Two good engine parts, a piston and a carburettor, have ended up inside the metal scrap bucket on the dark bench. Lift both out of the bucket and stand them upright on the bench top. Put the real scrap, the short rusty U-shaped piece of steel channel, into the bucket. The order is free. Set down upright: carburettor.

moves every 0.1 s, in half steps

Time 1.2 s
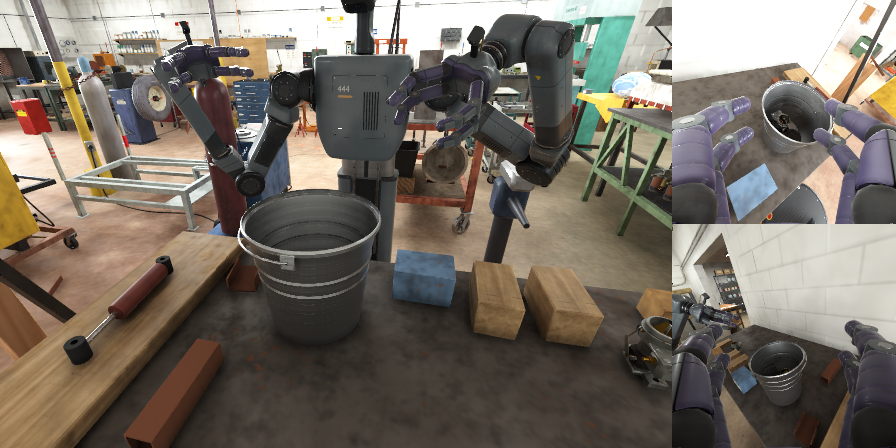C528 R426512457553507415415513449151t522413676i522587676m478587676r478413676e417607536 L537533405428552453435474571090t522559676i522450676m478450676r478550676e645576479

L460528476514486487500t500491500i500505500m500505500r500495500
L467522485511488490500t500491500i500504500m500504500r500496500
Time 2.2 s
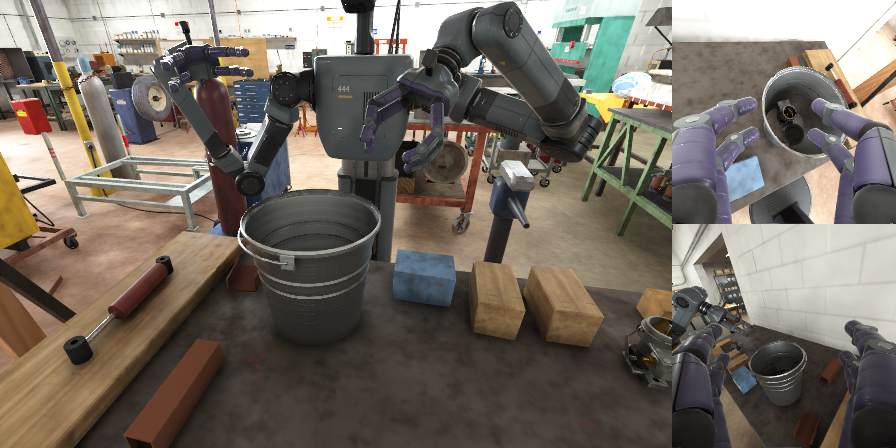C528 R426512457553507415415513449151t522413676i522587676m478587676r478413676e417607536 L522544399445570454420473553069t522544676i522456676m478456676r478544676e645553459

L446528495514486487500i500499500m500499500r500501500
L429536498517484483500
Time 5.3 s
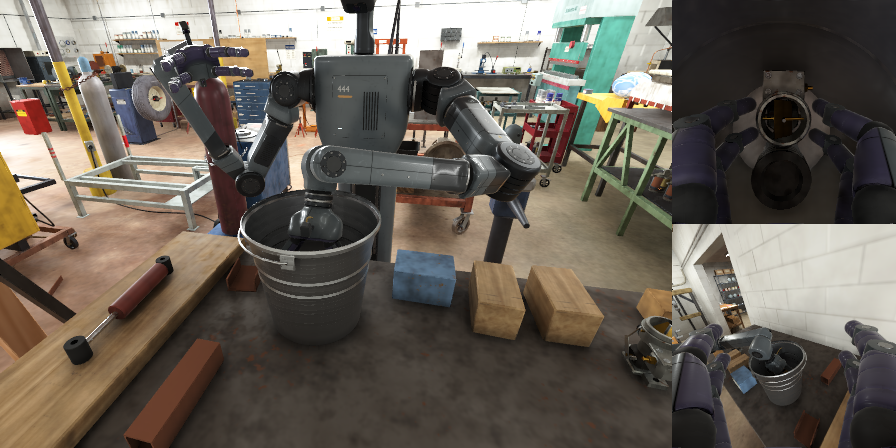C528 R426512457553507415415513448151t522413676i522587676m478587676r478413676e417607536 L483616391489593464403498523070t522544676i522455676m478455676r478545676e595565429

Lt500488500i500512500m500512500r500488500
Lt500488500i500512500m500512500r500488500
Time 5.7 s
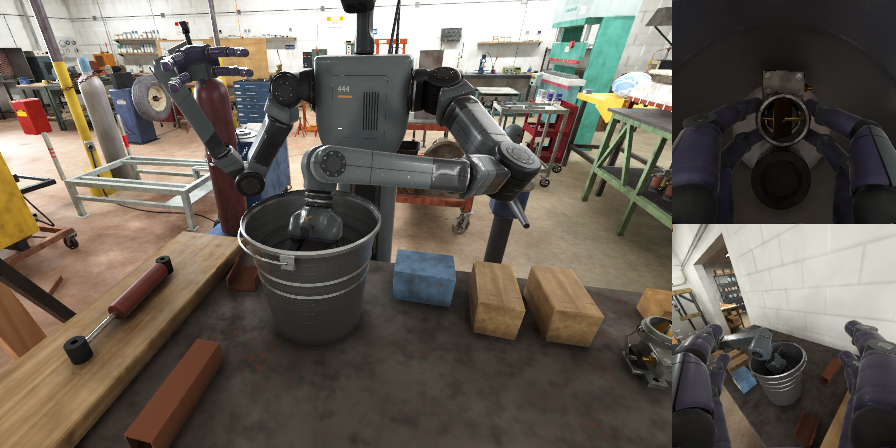C528 R426512457553507415415513448151t522413676i522587676m478587676r478413676e417607536 L483616391489593464403497523049t522533677i522465676m478468676r478535676e595565429

Lt500494498i500509498m500507498r500492498
Lt500482494i500528491m500524492r500473491
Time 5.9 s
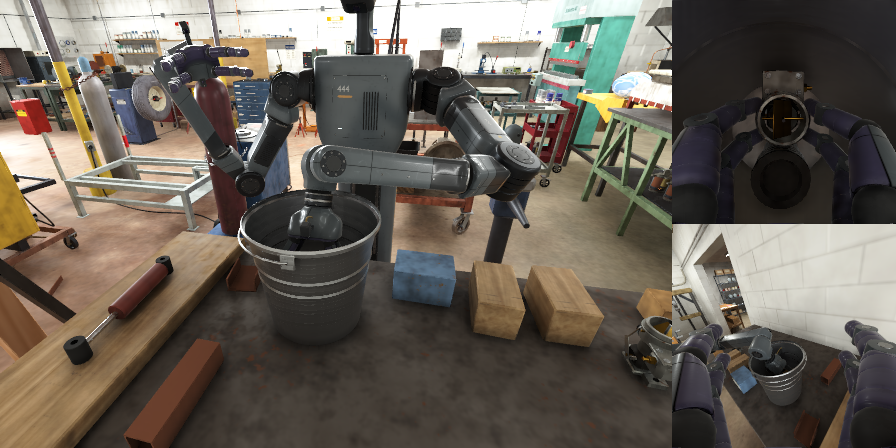C528 R426512457553507415415513448151t522413676i522587676m478587676r478413676e417607536 L483616391489593464403497523048t522532676i522465676m478468676r478534677e595565429

Lt500470487i500544481m500540481r500457480
Lt500467486i500548478m500545479r500451477
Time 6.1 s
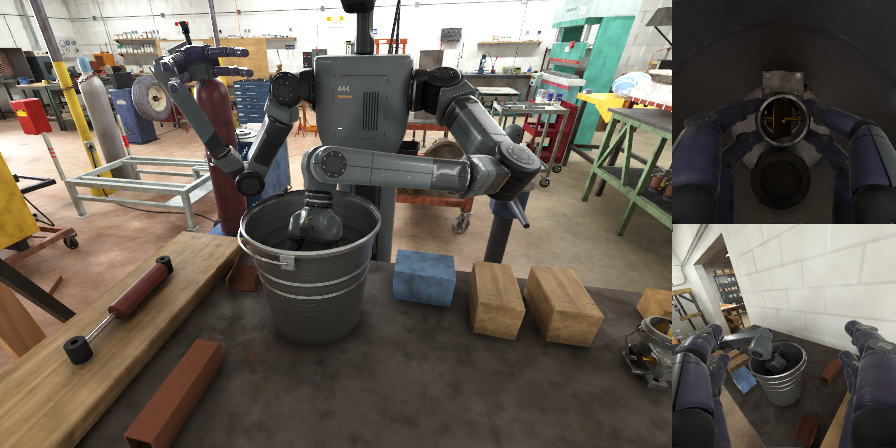C528 R426512457553507415415513448151t522413676i522587676m478587676r478413676e417607536 L483616391489593465403497523045t523531675i522467676m478470675r478534676e595565429

Lm500544479r500451476
hold
hold
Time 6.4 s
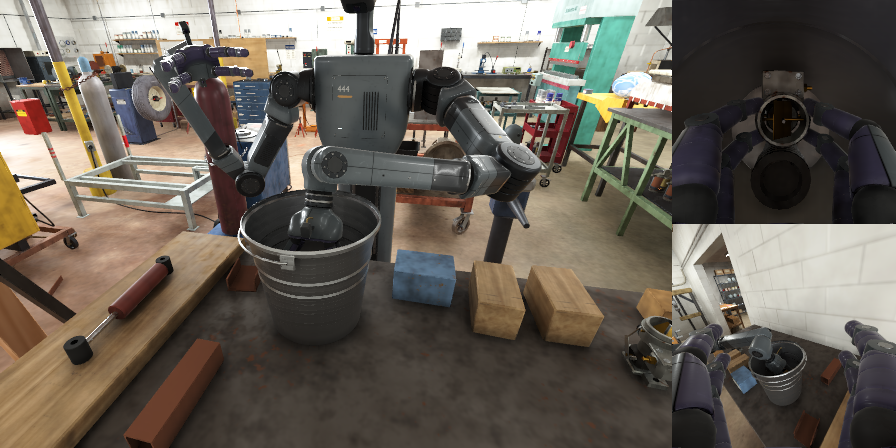C528 R426512457553507415415513448151t522413676i522587676m478587676r478413676e417607536 L483616391489593465403497523044t523530675i522467675m478470675r478534676e595565430

L500478500
L500456500
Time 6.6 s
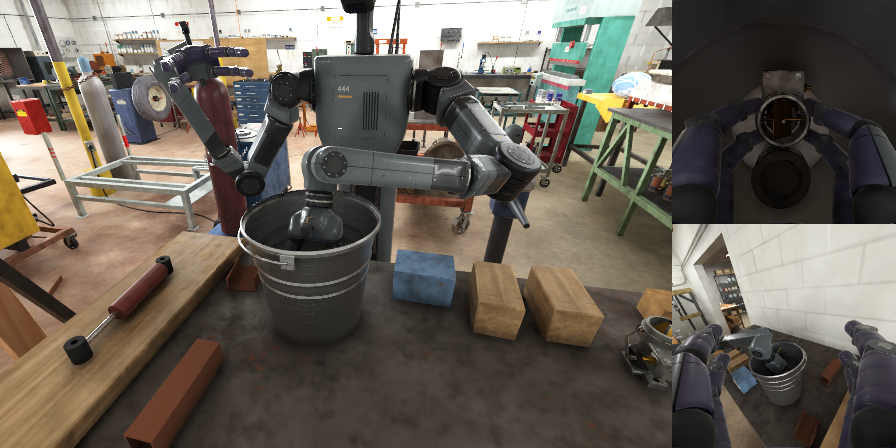C528 R426512457553507415415513448151t522413676i522587676m478587676r478413676e417607536 L483616391489593465403497523044t523530675i522467675m478470675r478534676e595565429

L498420498
L500390502498500500500
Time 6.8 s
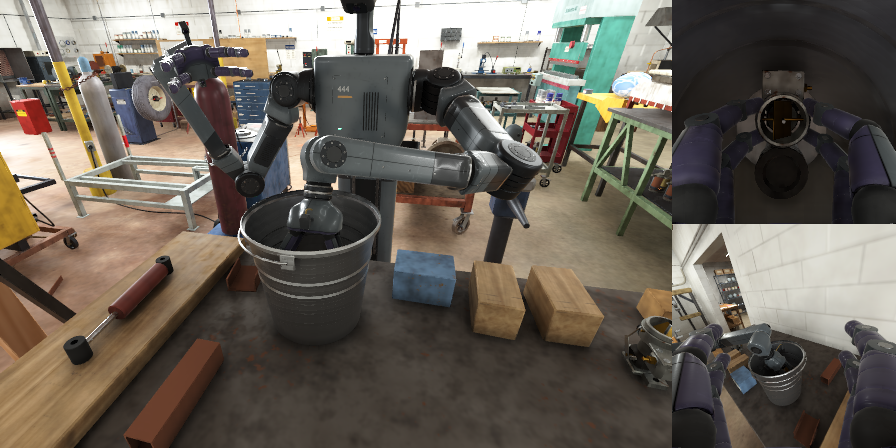C528 R426512457553507415415513448151t522413676i522587676m478587676r478413676e417607536 L483609390489593465403497523044t523530675i522467675m478470675r478534676e595563428

L499378506498500502500
L502380510501498504500
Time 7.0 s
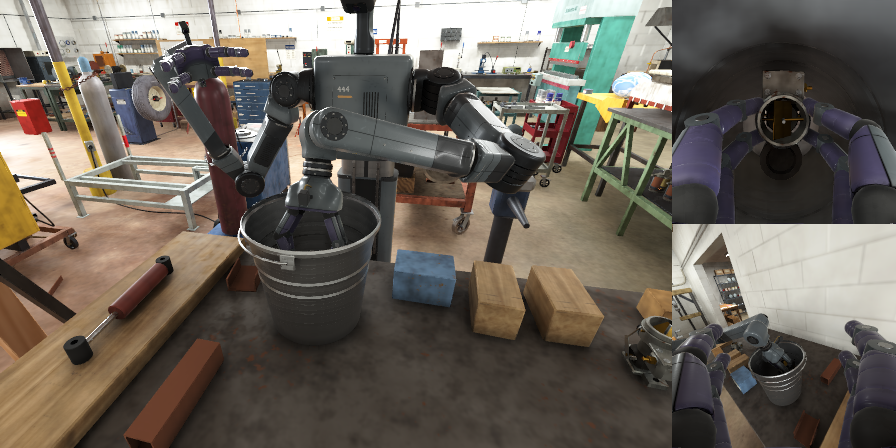C528 R426512457553507415415513448151t522413676i522587676m478587676r478413676e417607536 L483597390488593465403497523044t523530675i522467675m478470675r478534676e594558426

L504384512503498506500
L504382512504498510500
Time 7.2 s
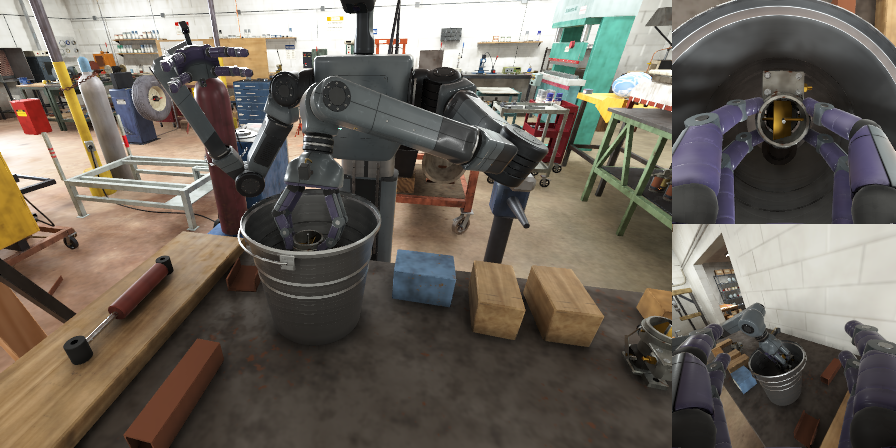C528 R426512457553507415415513448151t522413676i522587676m478587676r478413676e417607536 L484585391487593466403494522044t523530675i522467675m478470675r478534676e593554425

L504382512504498510500e494470491
L508384511504498510500e498456490
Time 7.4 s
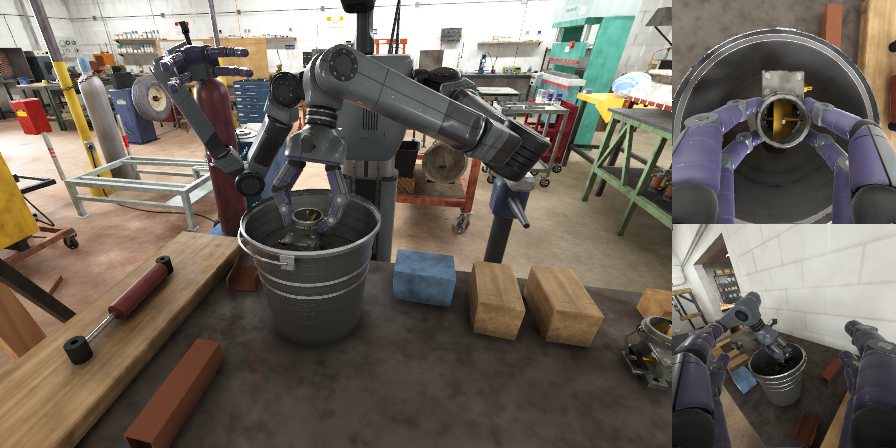C528 R426512457553507415415513448151t522413676i522587676m478587676r478413676e417607536 L484572392484593468403490521044t523530675i522467675m478470675r478534676e593550424

L515386504501496508500e512430490
L527390489501494506500e525418494
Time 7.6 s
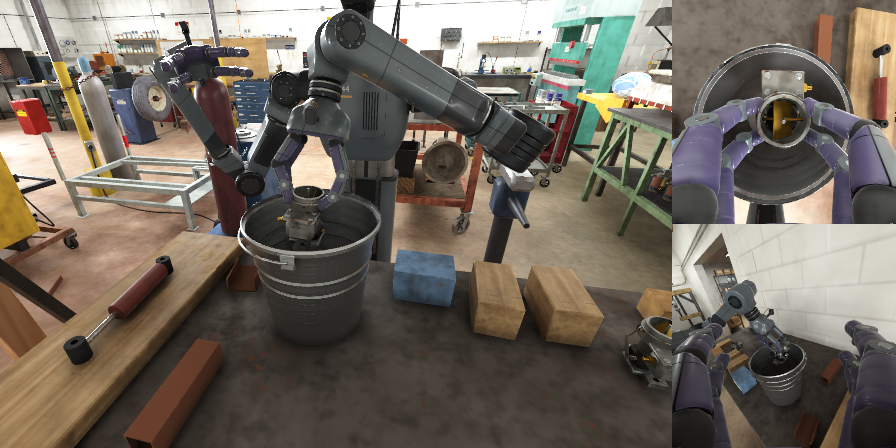C528 R426512457553507415415513448151t522413676i522587676m478587676r478413676e417607536 L485561393481593469403487520044t523530675i522467675m478470675r478534676e594544423

L544402470499494506500e535432502
L559418452499494504500
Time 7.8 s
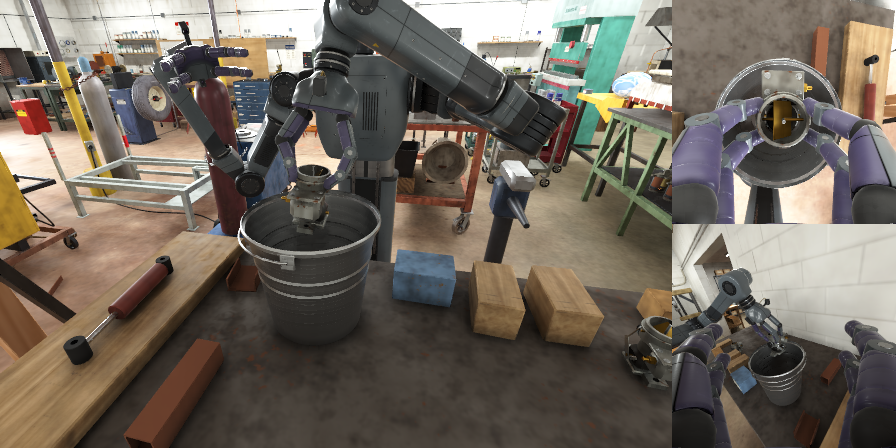C528 R425512457553507415415513448151t522413676i522587676m478587676r478413676e417607536 L488553391480593469403485518044t523530675i522467675m478470675r478534676e597536423

L569440438496494503500
L573462429494494499500
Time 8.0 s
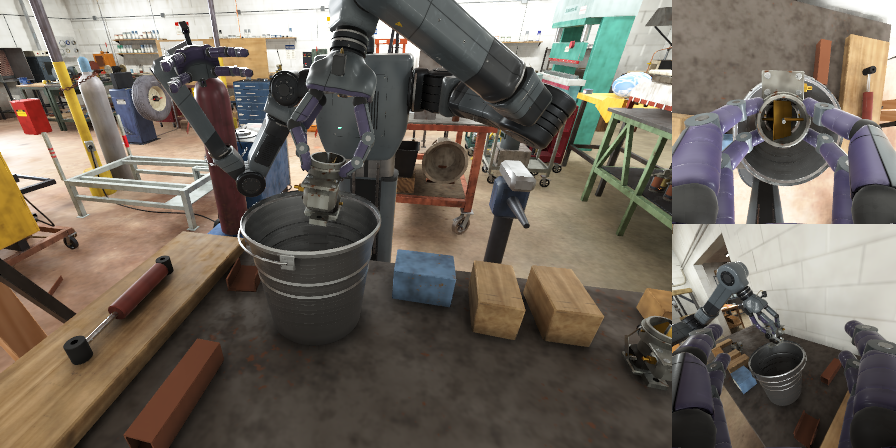C528 R426512457553507415415513448151t522413676i522587676m478587676r478413676e418607536 L496544383480592468403484516044t523530675i522467675m478470675r478534676e601533424

L575480425493492497500
L575494425493492497500
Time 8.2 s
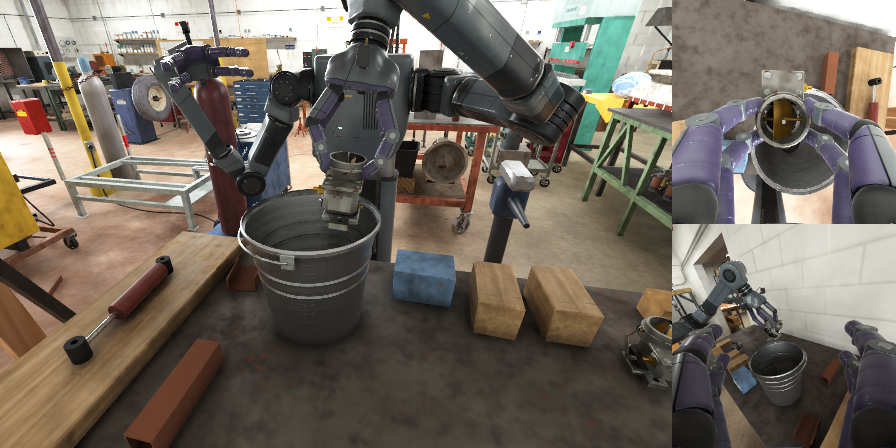C528 R426512457553507415415513448151t522413676i522587676m478587676r478413676e417607536 L504543374482592465402485513044t523530675i522467675m478470675r478534676e605532425

L573512427493492497500
L569526430493494495500
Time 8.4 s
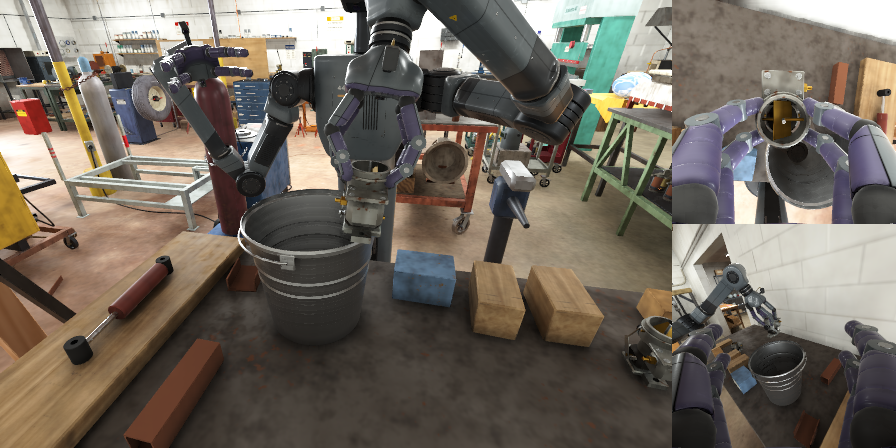C528 R426512457553507415415513448151t522413676i522587676m478587676r478413676e417607536 L512544366484592463401487511044t523530675i522467675m478470675r478534676e610533427

L564544436495494495500t499469487i501546479m501543480r501451475
L555558444495492495500
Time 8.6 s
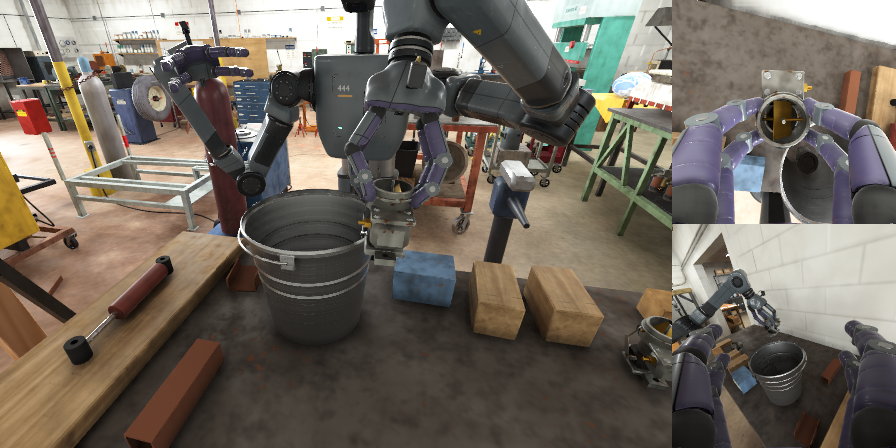C528 R426512457553507415415513448151t522413676i522587676m478587676r478413676e417607536 L519550358486591462401489509044t523530675i522467675m478470675r478534676e613534429

L543576456497492494500
L533586466499494496500
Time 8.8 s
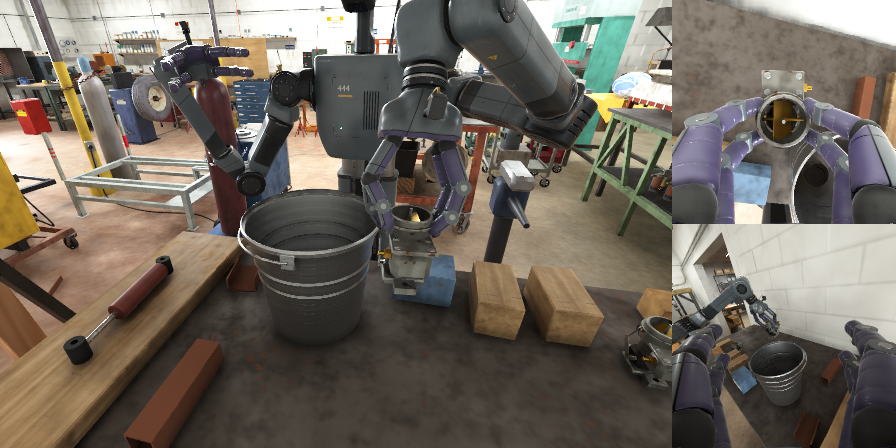C528 R426512457553507415415513448151t522413676i522587676m478587676r478413676e417607536 L525559352490591461401491506044t523530675i522467675m478470675r478534676e616537430

L525594478499496496500
L516596485499496496500
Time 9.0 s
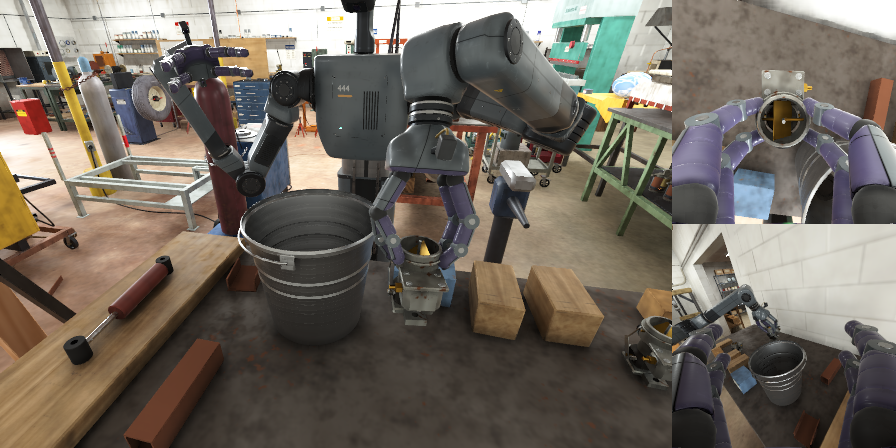C528 R426512457553507415415513448151t522413676i522587676m478587676r478413676e417607536 L528570349492592461400493504044t523530675i522467675m478470675r478534676e617541431

L509598492499496496500
L504598499499496496500
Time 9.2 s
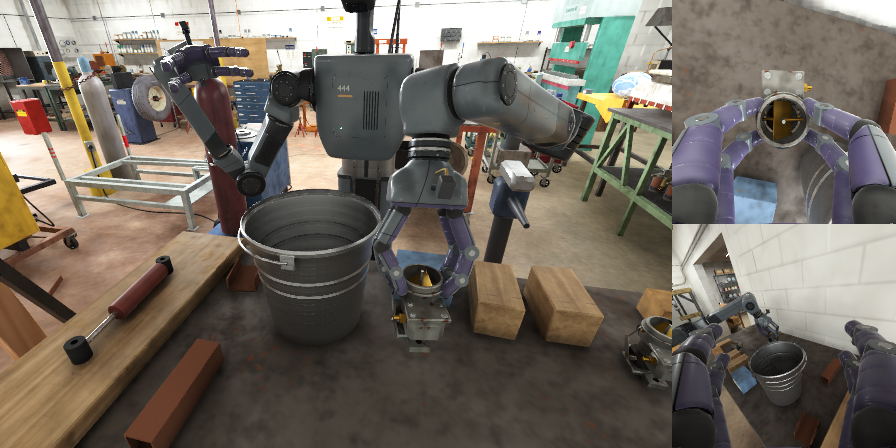C528 R426512457553507415415513448151t522413676i522587676m478587676r478413676e417607536 L529579348493592462400494503044t523530675i522467675m478470675r478534676e618544432

L502600502501496496500
L500596502501496496500
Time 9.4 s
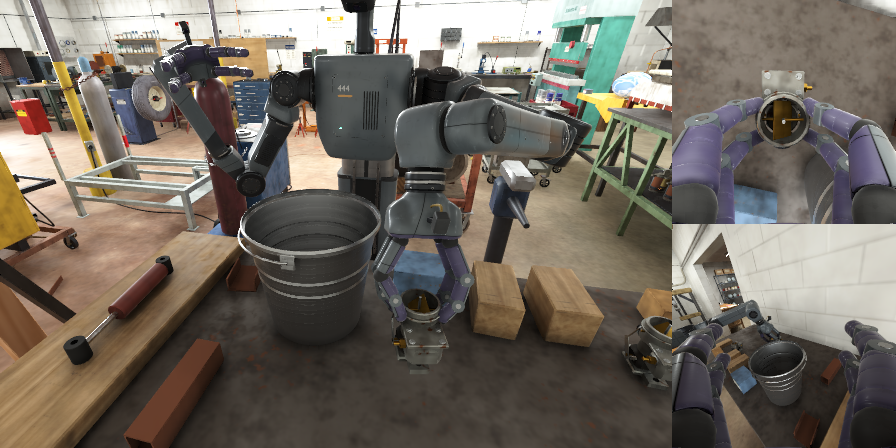C528 R426512457553507415415513448151t522413676i522587676m478587676r478413676e417607536 L529593347496593462400496501044t523530675i522467675m478470675r478534676e618548433

L500586502i501546479m501543480r501450475
L500574502
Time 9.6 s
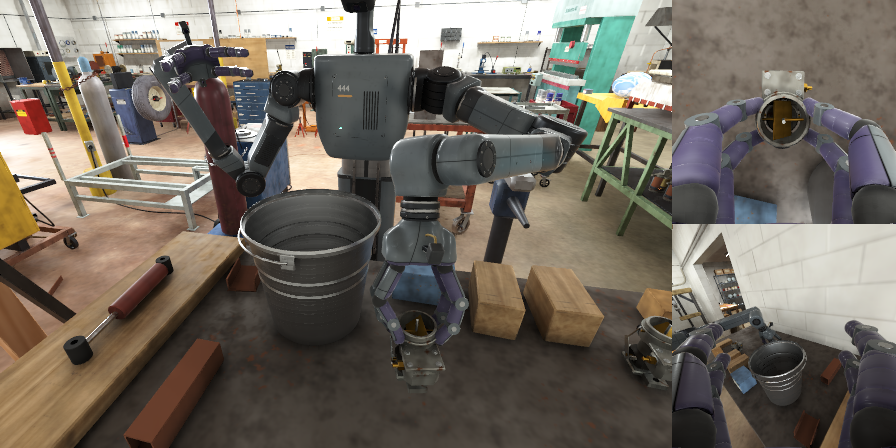C528 R426512457553507415415513448151t522413676i522587676m478587676r478413676e417607536 L529604347498593463400497500044t523530675i522467675m478470675r478534676e617551434

L501558504500500500500
L499544506i501546479m501543480r501450474
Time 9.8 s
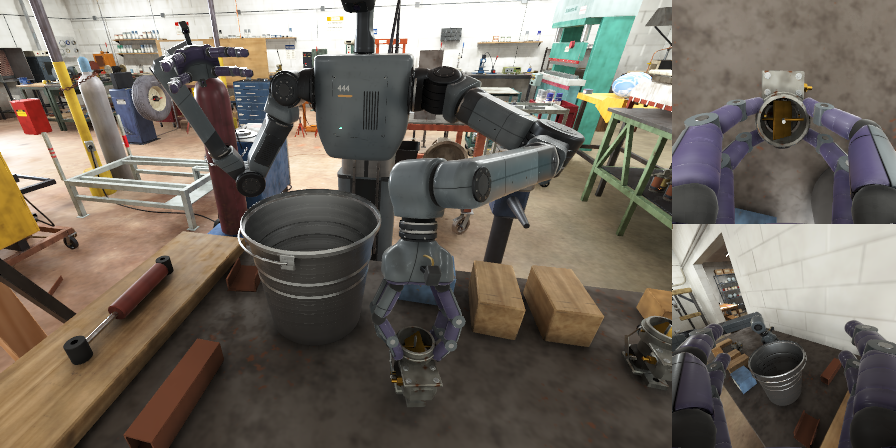C528 R426512457553507415415513448151t522413676i522587676m478587676r478413676e417607536 L530612347498593463400497500044t523530675i522467675m478470675r478534676e617553434

L499528504i501546479m501543480r501450474
L499516504i501546479m501543480r501450474
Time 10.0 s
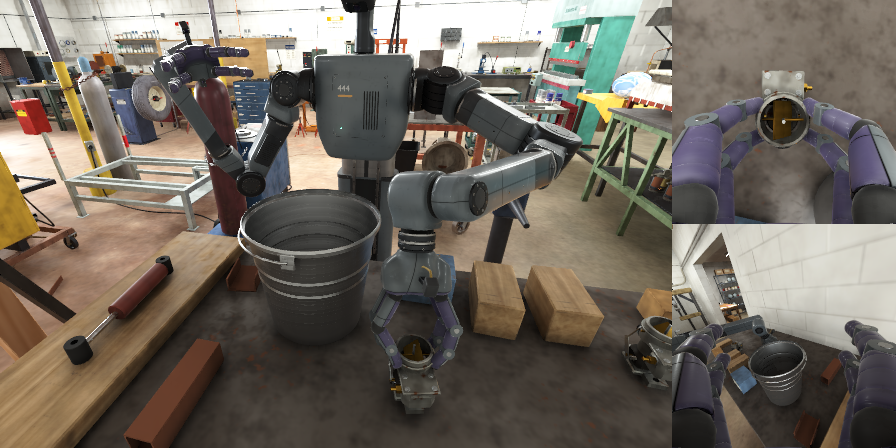C528 R426512457553507415415513448151t522413676i522587676m478587676r478413676e417607536 L530616347498593463400497500044t523530675i522467675m478470675r478534676e617555434

L501502504i501546479m501543480r501450474
Li501546479m501543480r501450474
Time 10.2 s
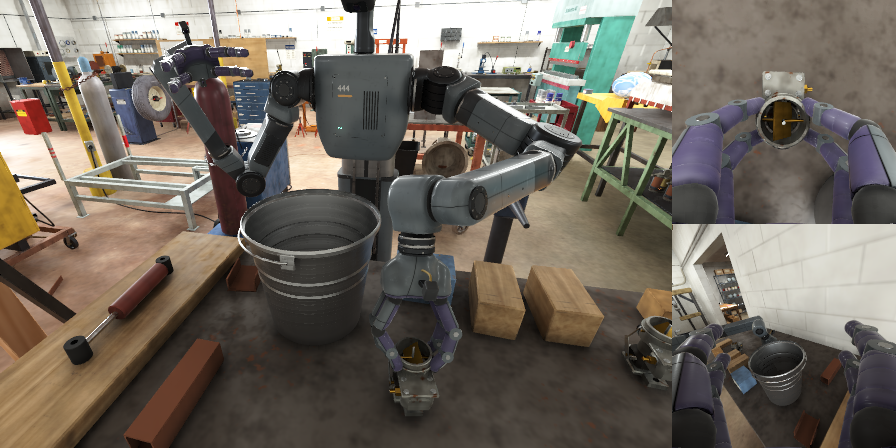C528 R426512457553507415415513448151t522413676i522587676m478587676r478413676e417607536 L530617347497593463400497500042t523529675i522468675m478469675r478534676e617555434

Lt498471488i501542481m501544480r501451475
Li501540481m501544480r501451475
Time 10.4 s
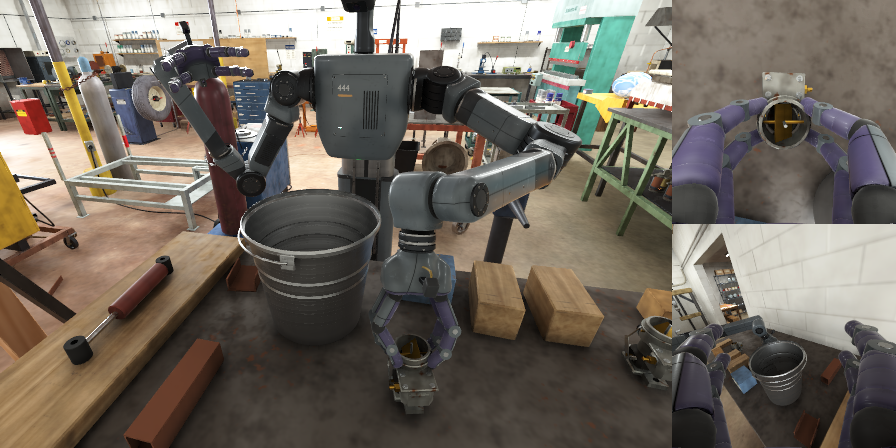C528 R426512458553507415415513448151t522413676i522587676m478587676r478413676e418607536 L529616348497593464400496500038t523528675i522471675m478469675r478535676e617555435

Li502540481m502544480r501450475
Li502540481m502544480r502450475
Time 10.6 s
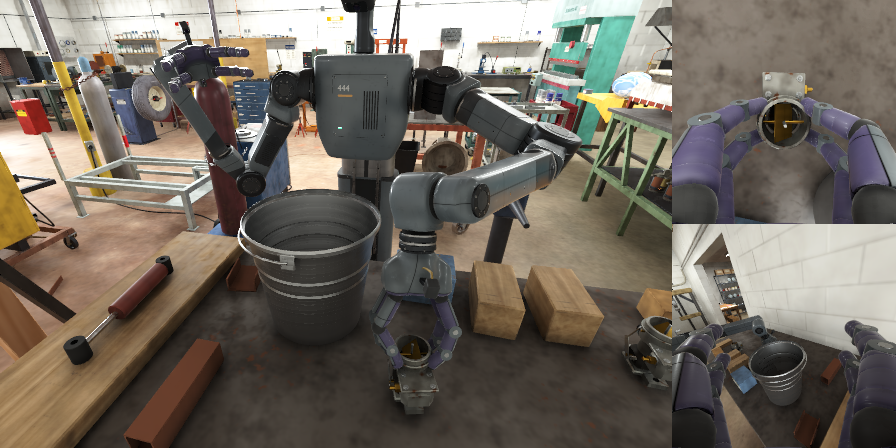C528 R426512457553507415415513448151t522413676i522587676m478587676r478413676e418607536 L530616347496593464400496500039t523529675i522471675m478469675r478535676e617555435

Li502540481m502544480r502450475
L500510502t499481493i501528490m501530489r501465487
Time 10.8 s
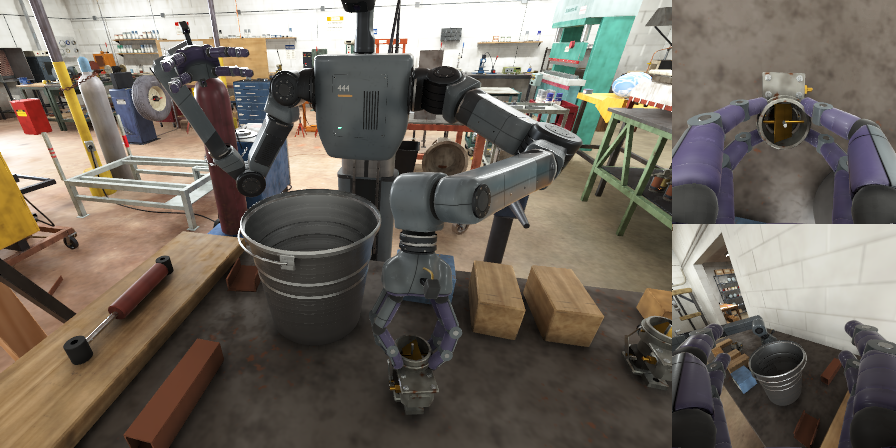C528 R426512457553507415415513448151t522413676i522587676m478587676r478413676e417607536 L530616347496593464400496500039t523529675i522471675m478469675r478535676e617555435

Lt500495499i500507499m500508499r500491498
L498510502t500501500i500499500m500499500r500501500
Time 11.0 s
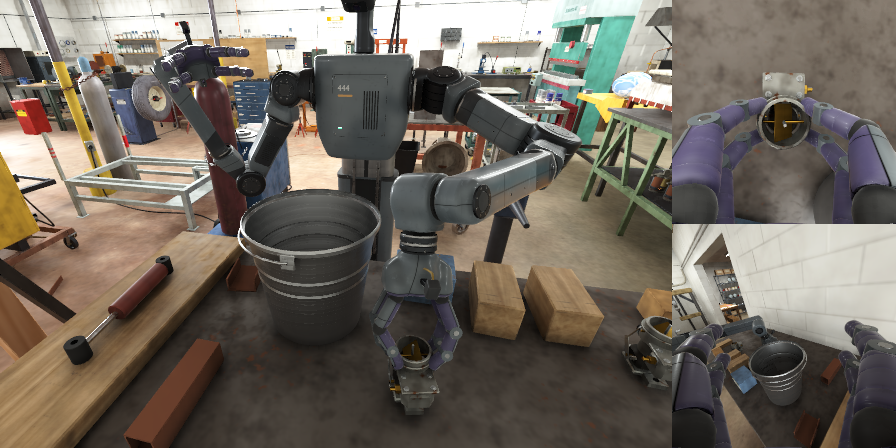C528 R426512457553507415415513448151t522413676i522587676m478587676r478413676e417607536 L530616347496593464400496500040t524529675i522470675m478469675r478535676e617555435

L498510502t500502500i500498500m500498500r500503500
Lt499503499i500498499m500497500r500504500
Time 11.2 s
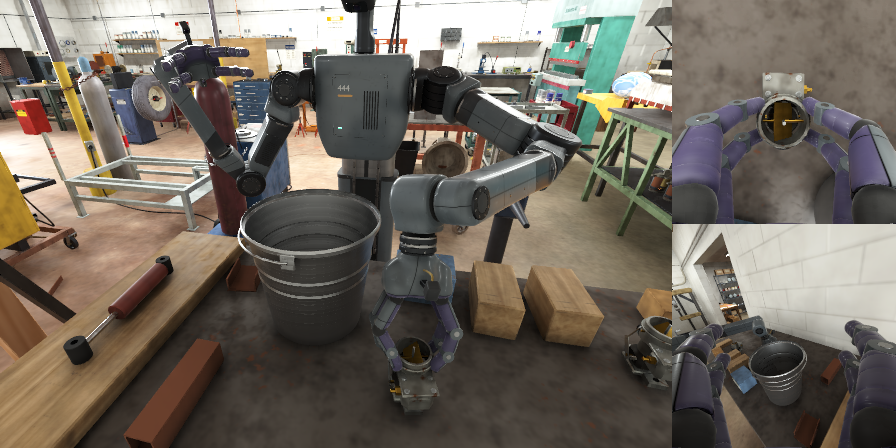C528 R426512457553507415415513448151t522413676i522587676m478587676r478413676e417607536 L530617347497593464400496500044t524531676i522468676m478467675r478535676e617555435

Lt499505499i500496499m500496500r500506500
L498504502t499513500i500488499m500488500r500513500
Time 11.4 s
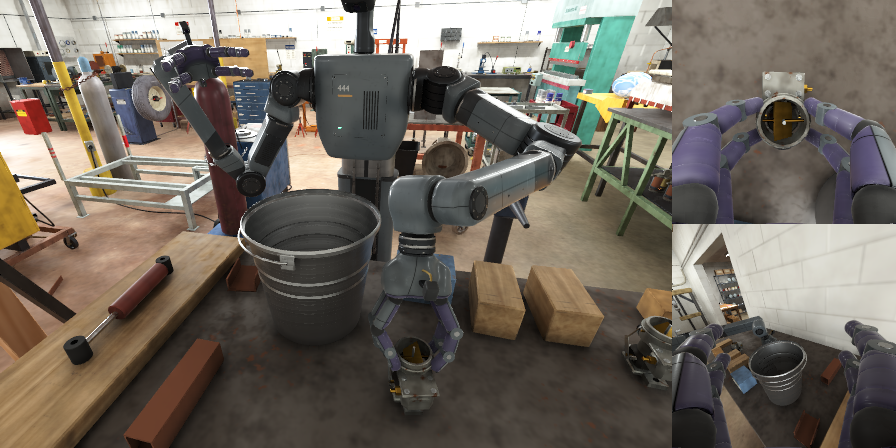C528 R426512457553507415415513448151t522413676i522587676m478587676r478413676e417607536 L530618347497593463400497500050t523534675i522465675m478465675r478539676e617555435

Li500487500m500490501r500510500
Li500492501r500503500
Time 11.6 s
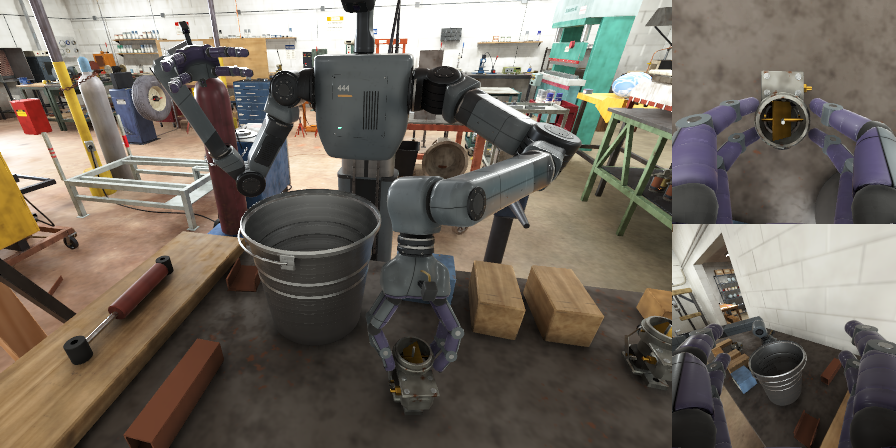C528 R426512457553507415415513448151t522413676i522587676m478587676r478413676e417607536 L529618347497593463400497500067t523543675i522457675m478457676r478546676e617555435

L500494502t500505501i500495501m500495500r500501500
L501474506t500511501i500490501m500488500r500509500
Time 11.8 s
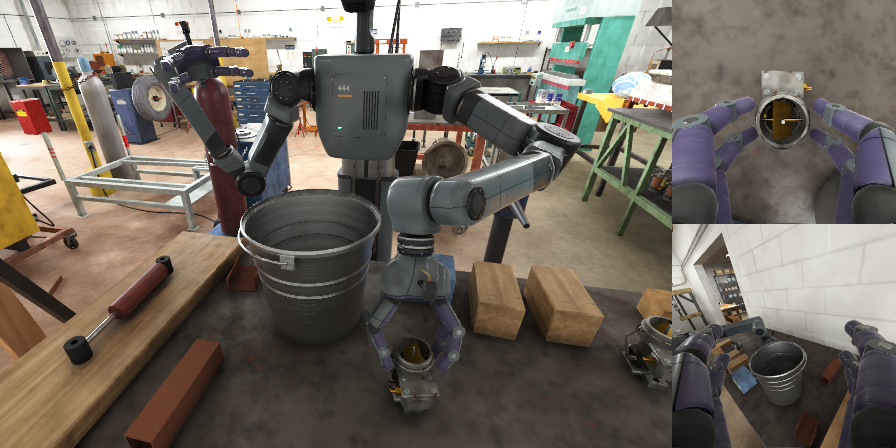C528 R426512457553507415415513448151t522413676i522587676m478587676r478413676e417607536 L529617348498593463400497500073t523546676i522453676m478455676r478547676e617555435

L501450508t500513500i500488500m500486500r500513500
L502426512
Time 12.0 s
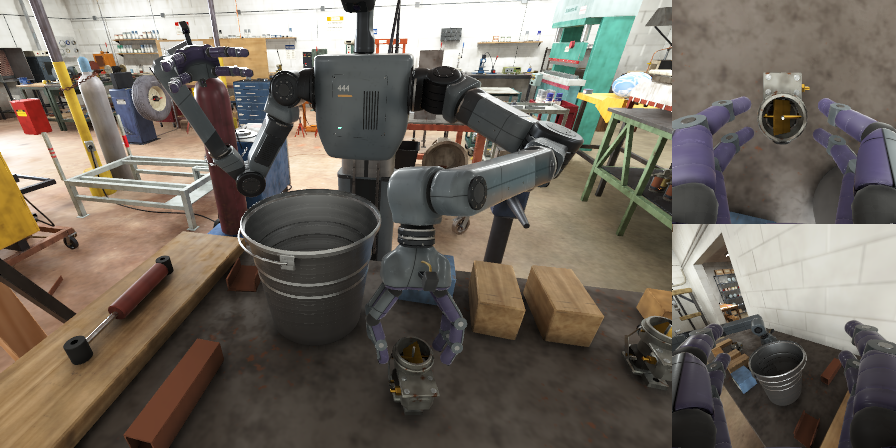C528 R426512457553507415415513448151t522413676i522587676m478587676r478413676e417607536 L530612348497593463400497500089t523554676i522446676m478446676r478554676e618554435

L499408516r500505500
L499398516500502500500
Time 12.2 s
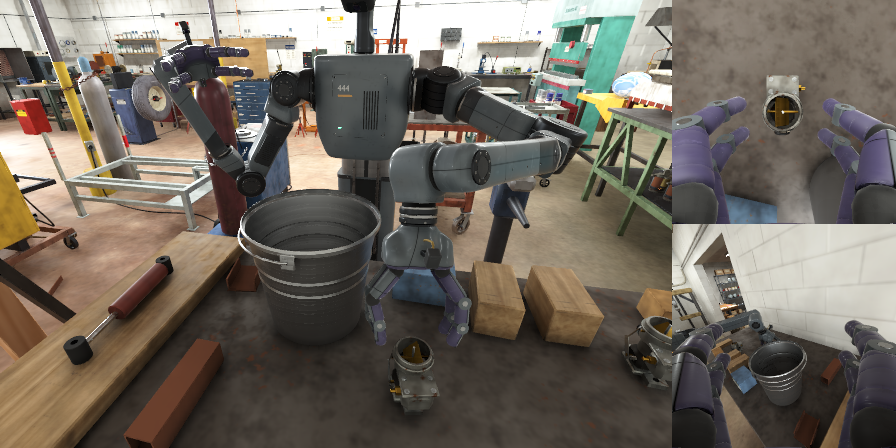C528 R426512457553507415415513448151t522413676i522587676m478587676r478413676e417607536 L530603350497593462400497500097t523558676i522442676m478442676r478559676e619551434

L494396513500506502500i500499500
L494396511498508502500i500499500
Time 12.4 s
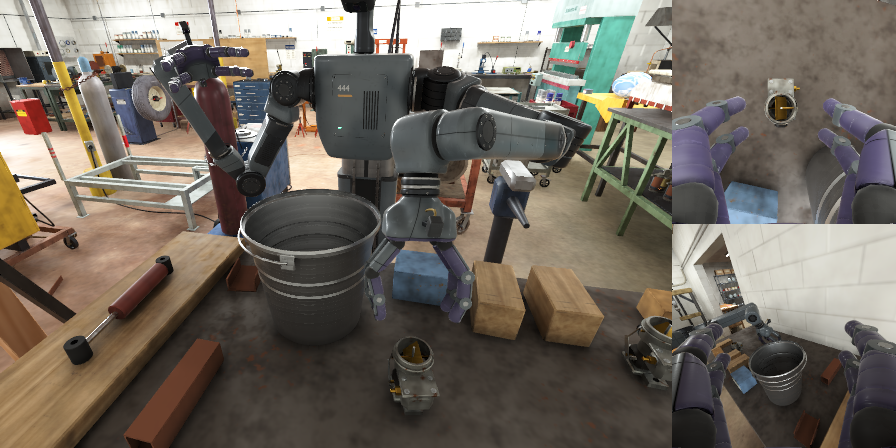C528 R426512457553507415415513448151t522413676i522587676m478587676r478413676e417607536 L529591352496592462400496502098t523558676i522442676m478441676r478559676e620547434

L494394511498508502500
L492396513500508502500
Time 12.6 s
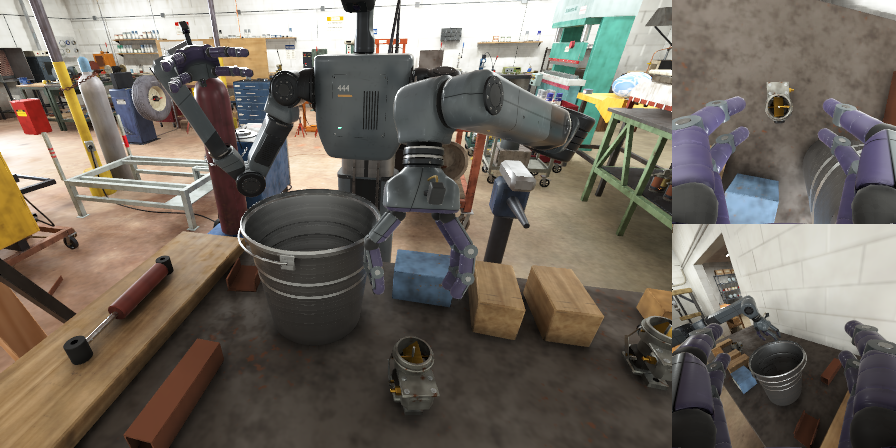C528 R426512457553507415415513448151t522413676i522587676m478587676r478413676e417607536 L529583352494592461400496504098t523558676i522441676m478441676r478559676e620544433

L487396520500508502500
L479402530500508502500
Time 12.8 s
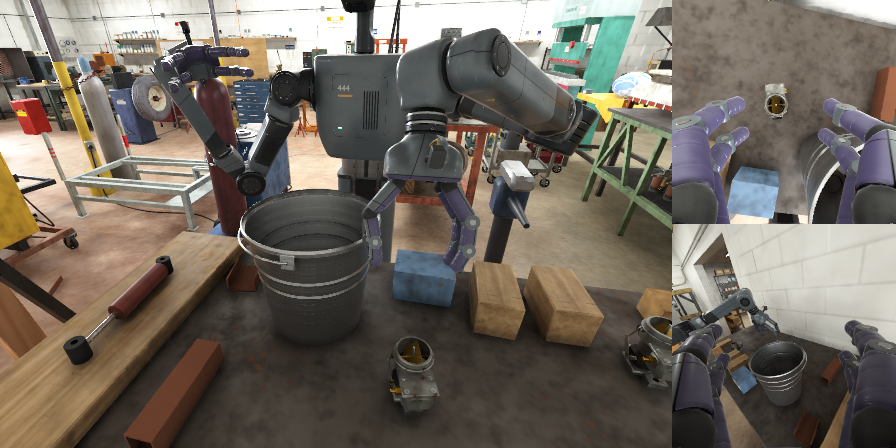C528 R426512457553507415415513448151t522413676i522587676m478587676r478413676e417607536 L527571354492592462400495508098t523558676i522441676m478441676r478559676e619540432

L469410542501510504500
L459428558501512506500
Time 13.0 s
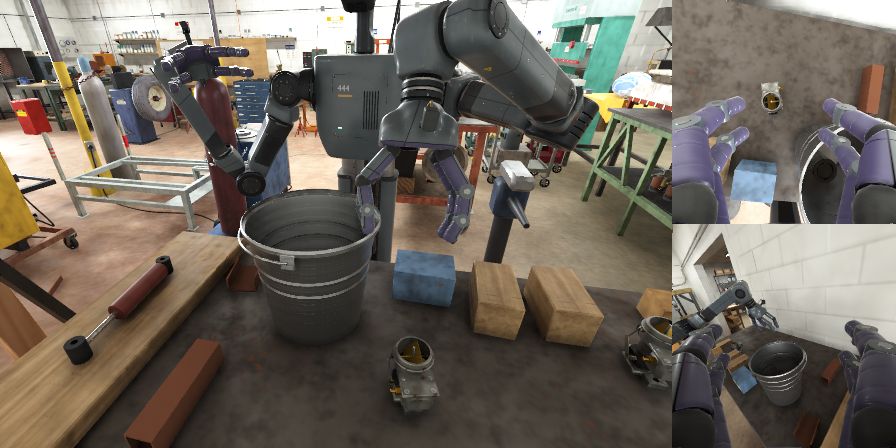C528 R426512457553507415415513448151t522413676i522587676m478587676r478413676e417607536 L524558359489592462401493512098t523558676i522441676m478441676r478559676e618537431

L451448569501512506500
L444472578503510504500
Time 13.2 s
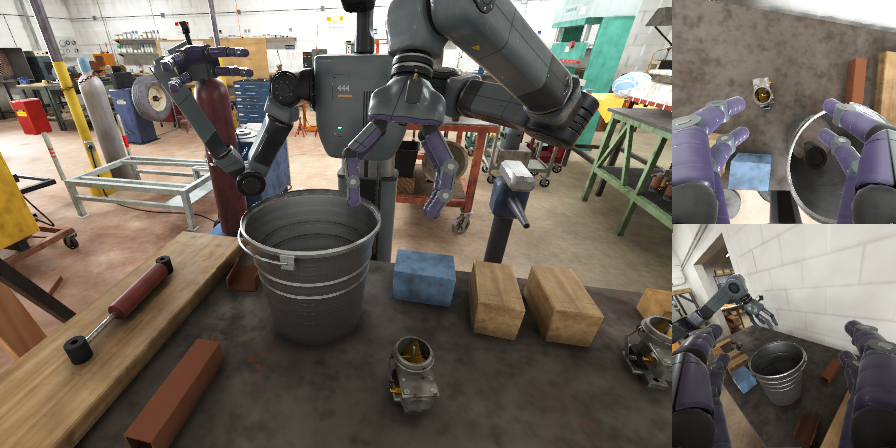C528 R426512457553507415415513448151t522413676i522587676m478587676r478413676e417607536 L518552367485592463402491517098t523559676i522441676m478441676r478559676e617536431

L441494583503510506500
L439512585503510506500
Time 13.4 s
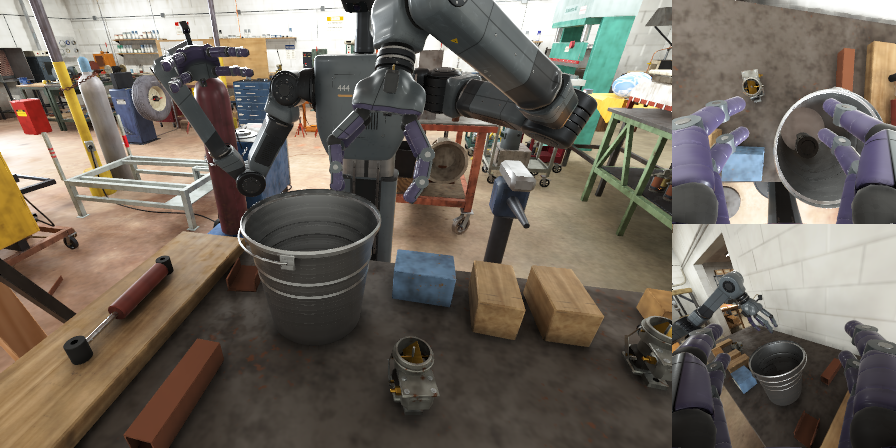C528 R426512457553507415415513448151t522413676i522587676m478587676r478413676e417607536 L512551376482591464403489520098t523559676i522441676m478441676r478559676e615536430

L443524583503510506500
L443532583505508505500
